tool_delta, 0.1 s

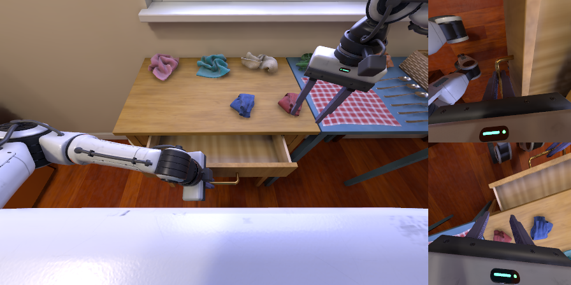R 275 328 304, 0 100 0, -89 0 46, 60. L -14 536 158, 27 95 13, 0 -14 99, 11. Base. Head 0 58. Camera 1273, 0 85 53, 100 0 0

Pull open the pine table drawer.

R500500500 L500479497507501500496
